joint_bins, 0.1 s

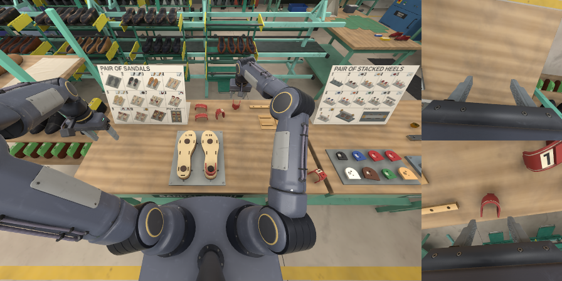R joints -5 61 10 43 -35 66 21, 722 -156 85, 30 -2 -95, 7 100 0, 62. L joints 10 9 -18 94 -16 68 -21, 382 439 147, 0 0 -100, -5 100 0, 76. Torso joints 505. Base. Head 0 56. Camera 45 1 627, 56 0 -83, 0 -100 0

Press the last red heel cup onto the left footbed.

128 129 128 127 128 128 128 144 128 128 128 128 128 128 128 175 128 128 128 128 128 128
